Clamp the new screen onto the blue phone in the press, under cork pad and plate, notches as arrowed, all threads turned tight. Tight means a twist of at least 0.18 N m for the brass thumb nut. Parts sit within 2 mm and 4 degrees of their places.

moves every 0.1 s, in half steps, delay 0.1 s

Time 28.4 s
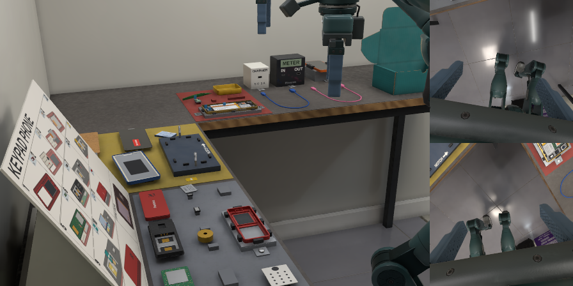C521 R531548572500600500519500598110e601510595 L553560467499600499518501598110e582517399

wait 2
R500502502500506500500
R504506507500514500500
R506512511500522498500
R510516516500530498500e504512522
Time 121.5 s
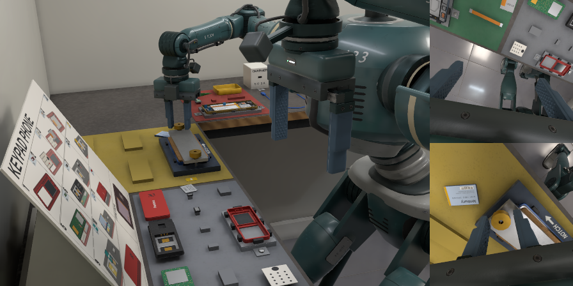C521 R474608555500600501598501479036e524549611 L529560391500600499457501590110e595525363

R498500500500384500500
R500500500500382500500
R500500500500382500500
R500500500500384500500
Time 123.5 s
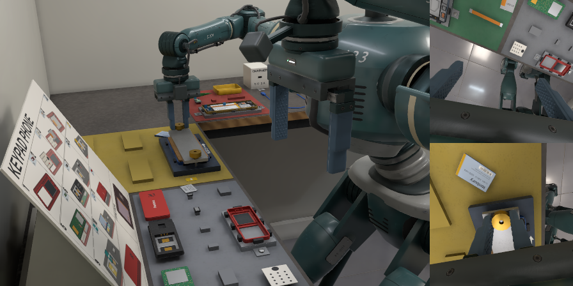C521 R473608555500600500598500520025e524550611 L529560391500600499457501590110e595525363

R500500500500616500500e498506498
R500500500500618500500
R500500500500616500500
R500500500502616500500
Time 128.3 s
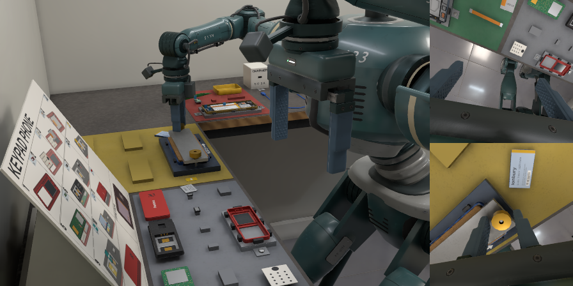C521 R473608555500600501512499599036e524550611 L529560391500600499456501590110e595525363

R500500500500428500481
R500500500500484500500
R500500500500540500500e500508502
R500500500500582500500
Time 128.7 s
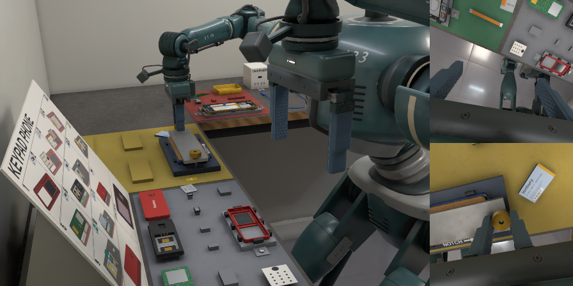C521 R473608555499600501479499598026e524549611 L529560391500600499457501590110e595525363

R500500500500604500500
R500500500500614500500
R500500500500618500500
R500500500500618500490
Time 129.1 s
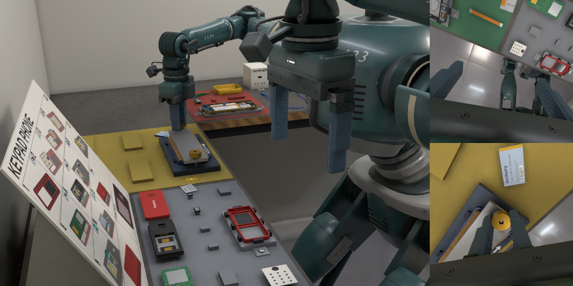C521 R473608555499600501550500587025e524550611 L529560391500600499457501590110e595525363

R500500500500618500500
R500500500500618500500
R500500500500618500500e500504500
R500500500500618500500
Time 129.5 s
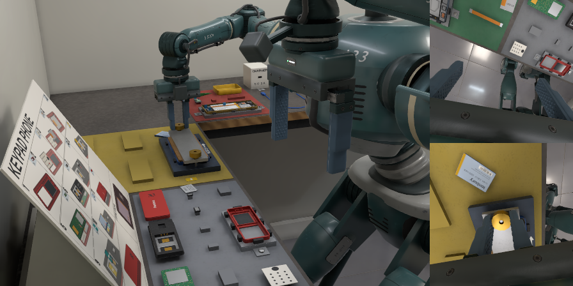C521 R473608555500600500595500531025e524549611 L529560391500600499457501590110e595525363

R500500500502616500500
R500500500502618500500
R500500500500616500500
R500500500500616500500
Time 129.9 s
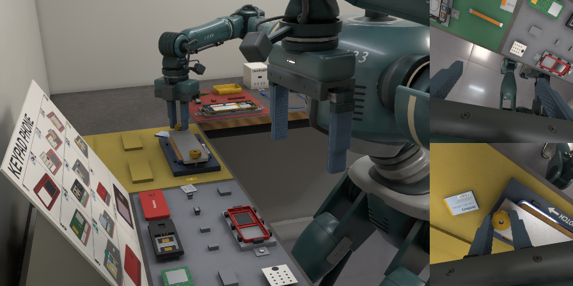C521 R473608555500600501581501441025e524549611 L529560391500600499456501590110e595525363

R500500500500616500500e498506498
R500500500500618500500
R500500500500618500500
R500500500502616500500
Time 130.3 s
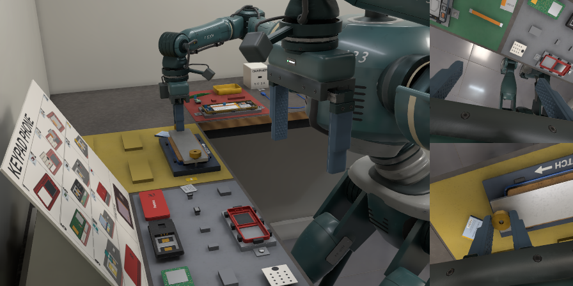C521 R473608555500600500511500401025e524550611 L529560391500600499457501590110e595525363

R500500500502618500500
R500500500502618500500
R500500500502616500500
R500500500502618500500e498504500
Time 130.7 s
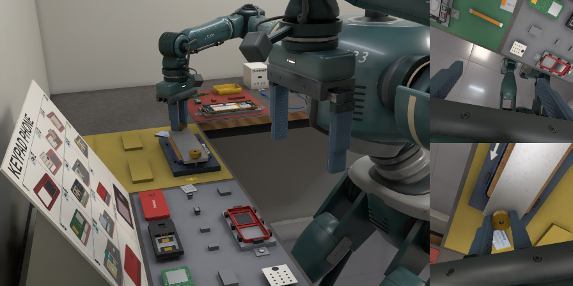C521 R473608555500600500434500425025e524549611 L529560391500600499457501590110e595525363

R500500500502618500500
R500500500500616500500
R500500500500614500500
R500500500500598500500
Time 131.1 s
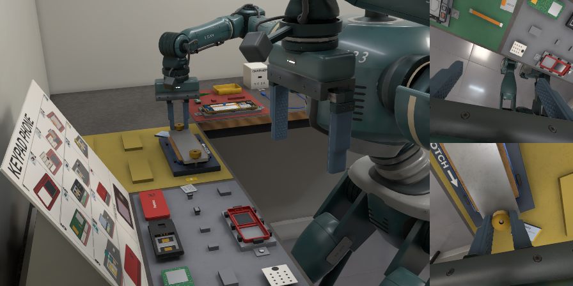C521 R473608555499600500401499488025e524549611 L529560391500600499457501590110e595525363

R500500500500576500500
R500500500500544500500
hold
hold
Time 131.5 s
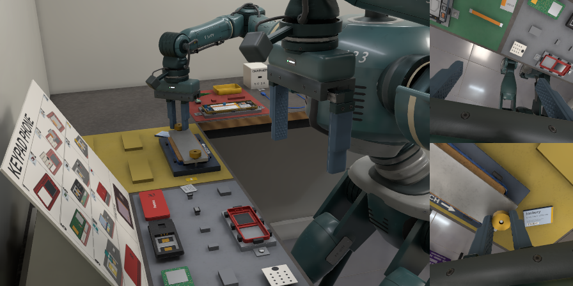C521 R473608555499600500410499543025e524548611 L529560391500600499456501590110e595525363

hold
R500500500500484500511
R500500500500464500500e500508502
R500500500500430500500
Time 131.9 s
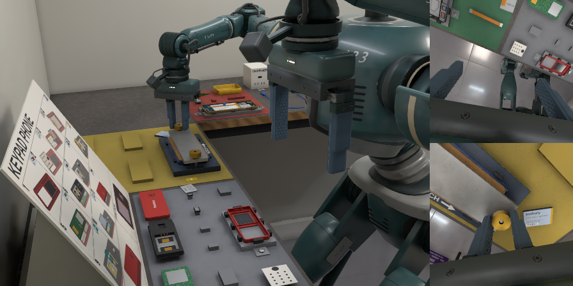C521 R473608555499600500407499536031e524548611 L529560391500600499457501590110e595525363

R500500500500402500500
R500500500500386500500
R500500500500384500500
R500500500500384500500
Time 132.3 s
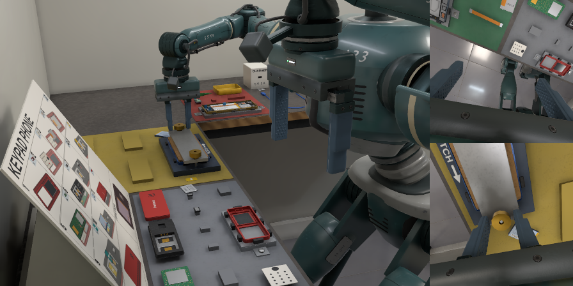C521 R473608555499600500405499469036e524549611 L529560391500600499457501590110e595525363

R500500500500382500500
R500500500500382500500e500508502
R500500500500384500500
R500500500500384500500
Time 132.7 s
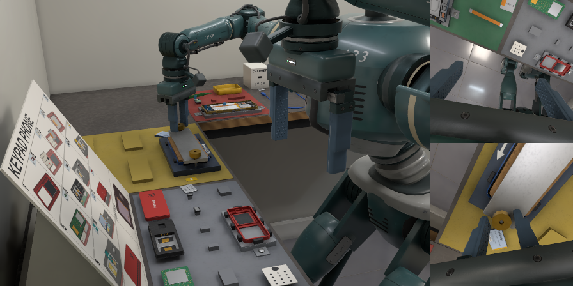C521 R473608555500600500460500408036e524549611 L529560391500600499457501590110e595525363

R500500500500384500500
R500500500500384500500
R500500500500382500500
R500500500500384500500
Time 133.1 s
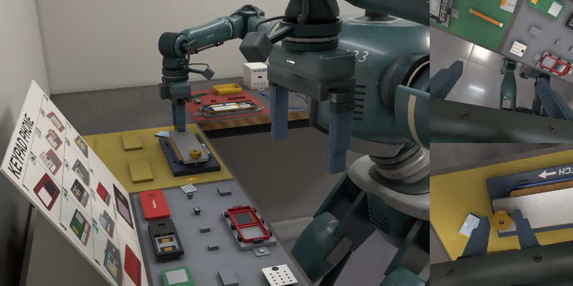C521 R473608555500600501541501409036e523549611 L529560391500600499456501590110e595525363

R500500500500384500500
R500500500500382500500e500506500
R500500500500384498500
R500500498498384498500
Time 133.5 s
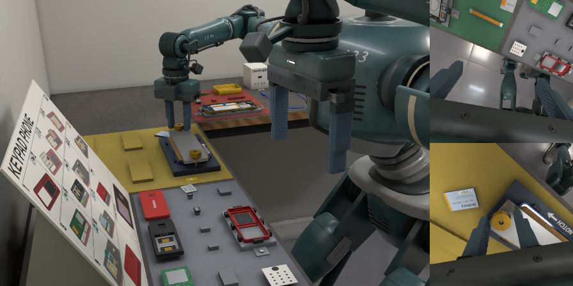C521 R473608555499600501595501469036e524549611 L529560391500600499456501590110e595525363

R500500500498384500500
R500500500500382500500
R500500500500382500500
R500500500500384500500
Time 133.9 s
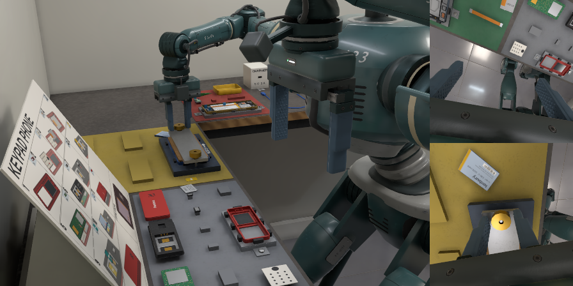C521 R473608554500600501587500549036e524549611 L529560391500600499456501590110e595525363

R500500500500388500500e503506504
R500500500500414500500
R498500500500444500500
R500500500500474500500
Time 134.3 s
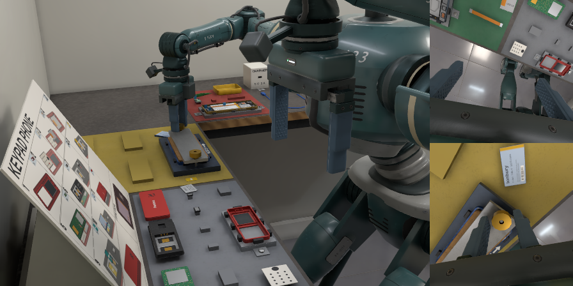C521 R473608555499600500536500593036e524550611 L529560391500600499457501590110e595525363

hold
hold
R500500500500500500481
hold
hold
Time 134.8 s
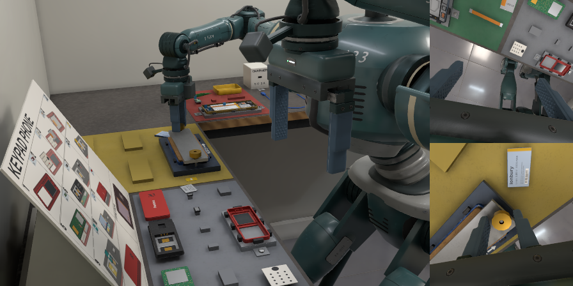C521 R473608555499600500529500596036e524550611 L529560391500600499457501590110e595525363

hold
hold
hold
R500500500500522500500
R500500500500550500500
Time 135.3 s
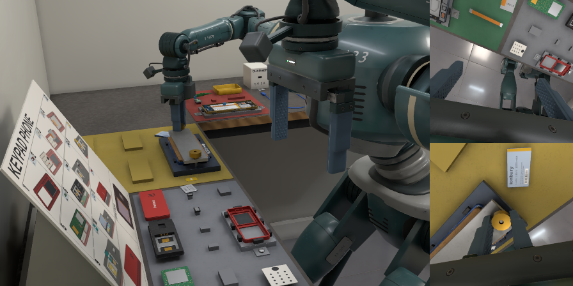C521 R473608555499600501529500596026e524550611 L529560391500600499457501590110e595525363

R500500500500582500500
R500500500500602500500
R500500500500614500500
R500500500500616500500
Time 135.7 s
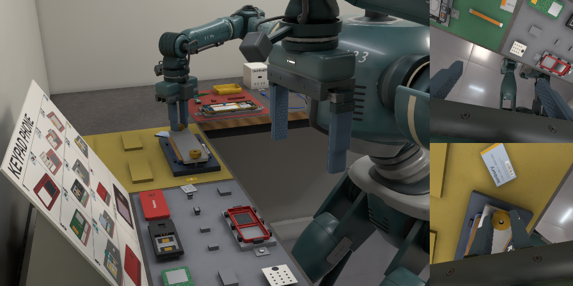C521 R473608555499600501572500569025e524550611 L529560391500600499456501590110e595525363

R500500500500618500500e498504498
R500500500500618500500
R500500500500616500500
R500500500500616500500
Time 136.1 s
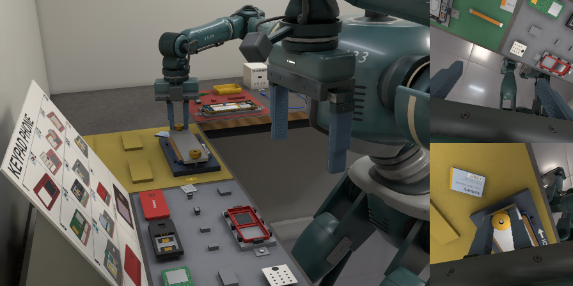C521 R473608555499600500600501493025e524550611 L529560391500600499456501590110e595525363

R500500500500618500500
R500500500500616500500
R500500500502618500500e496506499
R500500500502618500500
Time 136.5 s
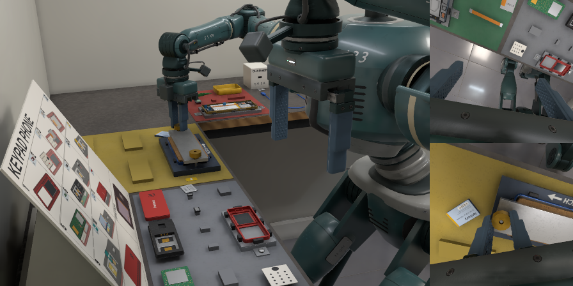C521 R473608555499600500562501422025e524549611 L529560391500600499456501590110e595525363

R500500500500618500500
R500500500500614500500
R500500500500596500500
R500500500500580500500
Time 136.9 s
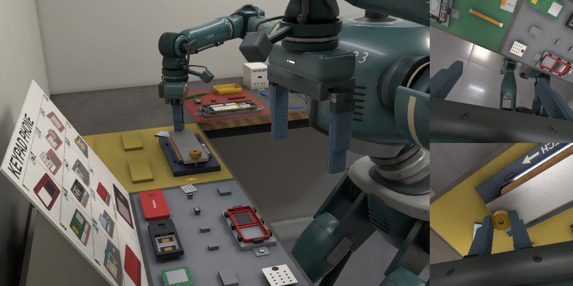C521 R473608555500600500484500401025e524549611 L529560391500600499457501590110e595525363

R500500500500570500500
R500500500500570500500e498504498
R500500500502570500500
R500500500502566500500
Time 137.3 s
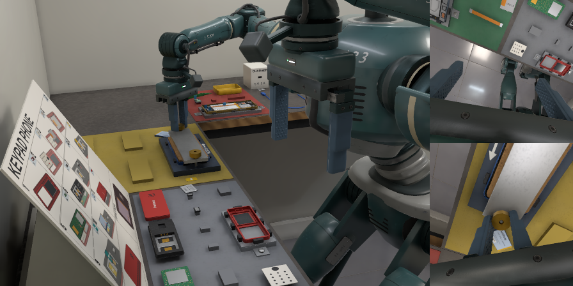C521 R473608555500600500436500424025e524549611 L529560391500600499457501590110e595525363

R500500500500492500500
hold
hold
hold
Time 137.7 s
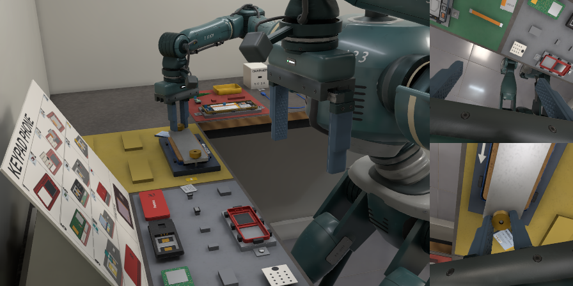C521 R473608555500600500429500430025e524549611 L529560391500600499457501590110e595525363

hold
hold
R500500500500510500500
R500500500500520500500
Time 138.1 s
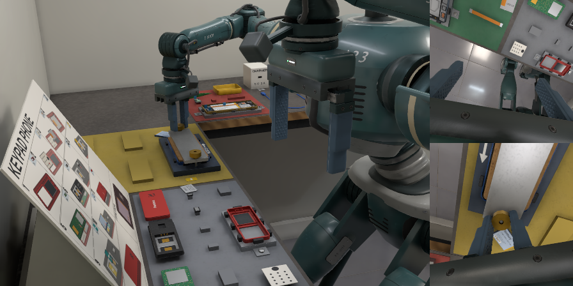C521 R473608555500600500429500429025e524549611 L529560391500600499456501590110e595525363

R500500500500526500500
R500500500500524500500
R500500500500516500500
hold
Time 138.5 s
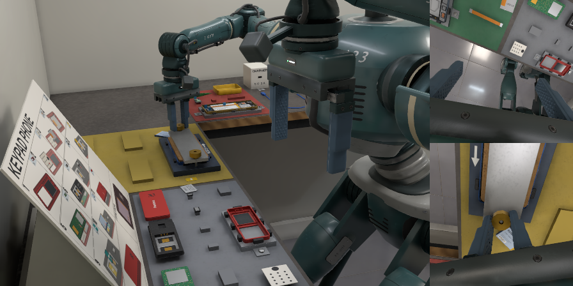C521 R473608555500600500420500440025e524549611 L529560391500600499456501590110e595525363

hold
R500500500500502500515
hold
hold
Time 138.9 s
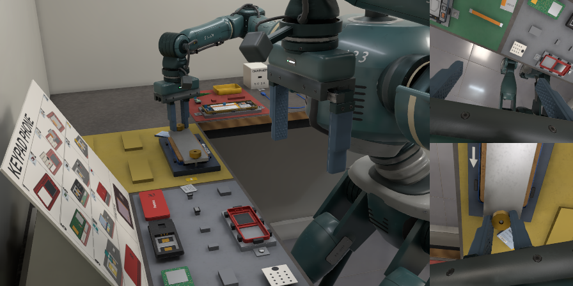C521 R473608555500600500418500442030e524549611 L529560391500600499456501590110e595525363

hold
hold
hold
hold
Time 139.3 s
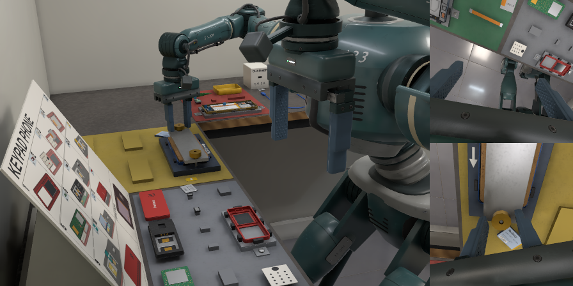C521 R473608555500600500418500443040e524549611 L529560391500600499457501590110e595525363

R500486498500462500500
R501472496500424500500
R503470487500400500500
R507480476500394500500
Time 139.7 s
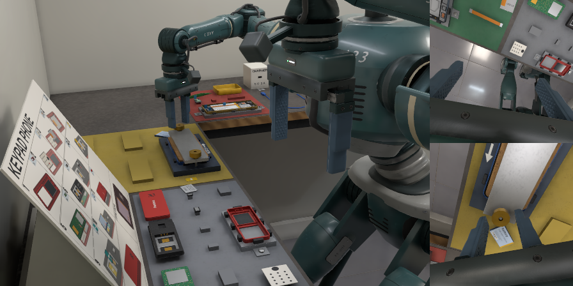C521 R474605554500600500442500418040e524549611 L529560391500600499457501590110e595525363

R509490465498390500500
R510498459498388500500
R512500457500388500500
R512500457500390500500
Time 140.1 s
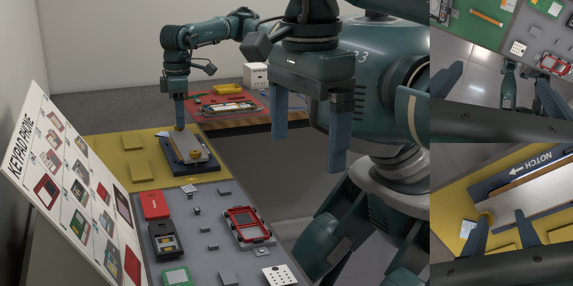C521 R475603547500600500518500402040e519551609 L529560391500600499456501590110e595525363

R513500456500390500500
R514502458498390500504
R512500457498390500500
R512500457500390500500
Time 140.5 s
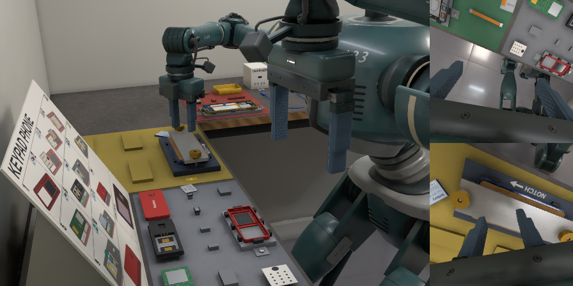C521 R478603538499600500582500443044e511555606 L529560391500600499457501590110e595525363

R512500457500388500500
R512500457500388500500e458516474
R513500456498390500500e459512472
R513500454498390500500 L500500500
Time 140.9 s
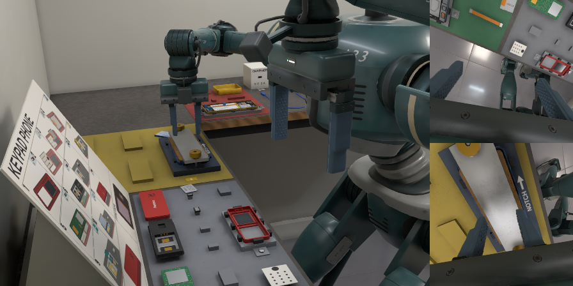C521 R480603529499600500598500519044e503559601 L529560391500600499457501590110e595525363

R512500457500390500500
R512500457500390500500
R512502457498390500500
R512500457498390500500
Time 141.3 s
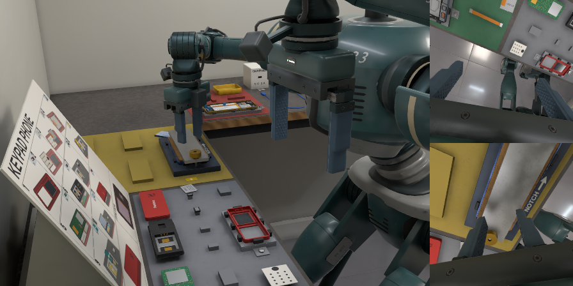C521 R483603519499600500555500583044e494563594 L529560391500600499456501590110e595525363

R512500457500390500500
R512502459500394500500e467510458
R511508463500404500500
R508516470498422500500
